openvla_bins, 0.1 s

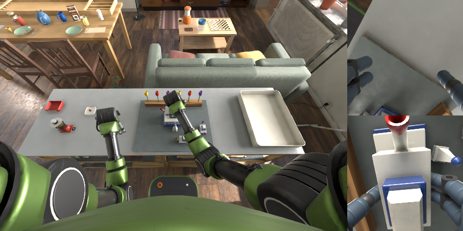R -7 -34 919, 0 50 87, 0 87 -50, 52, tips 0 -34 144, 12 35 146, -12 35 147. L -334 60 822, 0 49 87, -52 -75 42, 85, tips 0 52 145, 12 -50 146, -12 -50 147. Base. Head 0 60. Camera 1734, 0 -49 -87

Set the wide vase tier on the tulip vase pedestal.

128 129 130 128 128 127 75 128 128 128 128 128 128 128 128 128 128 128 128 128 128 128 172 128 128 128 128 128 128 128 128 128 128 128 128 128 128
